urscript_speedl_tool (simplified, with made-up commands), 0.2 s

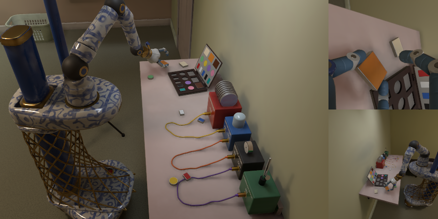R -3 931 1579, 61 59 53, 79 -40 -46, 59, tips 0 -38 147, 31 18 146, -33 19 146. Base. Camera 1002, 0 65 76, 100 0 0

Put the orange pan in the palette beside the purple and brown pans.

speedl(in_tool([-0.065, 0.228, 0.042, -0.27, -0.30, 0.25]), a=5)
rq_move(155)
set_thumb([0.000, 0.000, 0.000])
set_index([0.000, 0.000, 0.000])
set_middle([0.005, -0.003, 0.003])
set_base([0.000, 0.000, 0.00])
